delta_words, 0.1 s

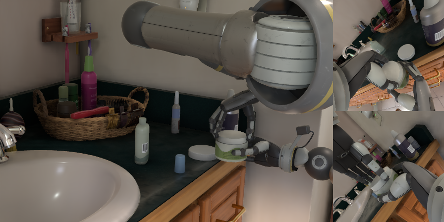R 164 403 1203, -98 2 -18, -18 0 98, 64, tips 13 2 105, 18 78 105, 3 78 105, -11 78 102, -23 75 92. L 168 374 1206, 0 100 0, 96 0 -29, 58, tips 12 -7 105, 18 -78 107, 4 -78 105, -10 -75 102, -23 -75 92. Camera 1318, 1 26 97, 100 -4 0

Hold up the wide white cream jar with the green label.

R right 0 close 15t502539493i499480499m500489499r500494500l500500500 L right 0 tipaway 0 close 15t502474496i498510501m500513499r500503500l500499500
